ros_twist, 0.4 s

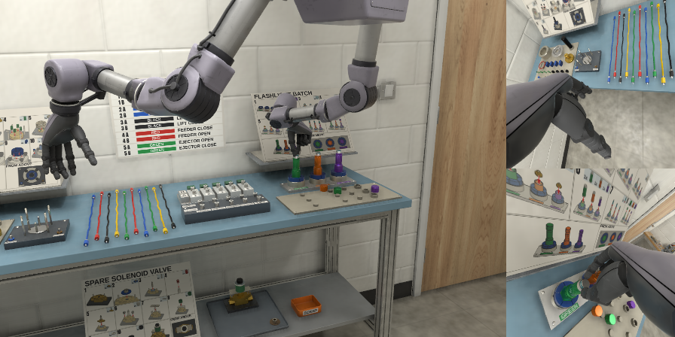R 399 -393 1009, -1 2 -100, 0 -100 -2, 9, tips 14 29 125, 22 61 126, 5 45 63, -12 43 56, -28 41 51. L 492 451 1140, -37 -5 -93, -93 -7 37, 96, tips 15 12 123, 26 -105 124, 5 -106 125, -16 -106 122, -40 -102 103. Base. Camera -441 945 1402, 60 -75 -28, -79 -61 -3

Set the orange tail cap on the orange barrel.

right_twist: {linear: {x: -0.021, y: -0.001, z: 0.014}, angular: {x: 0.00, y: 0.00, z: 0.07}}
right_gripper: {position: 0.025}
right_thumb: {thumb_x: 0.000, thumb_y: -0.029, thumb_z: 0.000}
right_index: {index_x: 0.003, index_y: 0.033, index_z: -0.001}
right_middle: {middle_x: 0.000, middle_y: -0.006, middle_z: 0.022}
right_ring: {ring_x: 0.000, ring_y: -0.009, ring_z: 0.019}
right_little: {little_x: -0.001, little_y: -0.003, little_z: 0.010}
left_twist: {linear: {x: 0.000, y: 0.000, z: 0.000}, angular: {x: 0.00, y: 0.00, z: 0.00}}
left_gripper: {position: 0.096}
left_thumb: {thumb_x: 0.000, thumb_y: 0.000, thumb_z: 0.000}
left_index: {index_x: 0.000, index_y: 0.000, index_z: 0.000}
left_middle: {middle_x: 0.000, middle_y: 0.000, middle_z: 0.000}
left_ring: {ring_x: 0.000, ring_y: 0.000, ring_z: 0.000}
left_little: {little_x: 0.000, little_y: 0.000, little_z: 0.000}
cmd_vel: {linear: {x: 0.000, y: 0.000}, angular: {z: 0.000}}
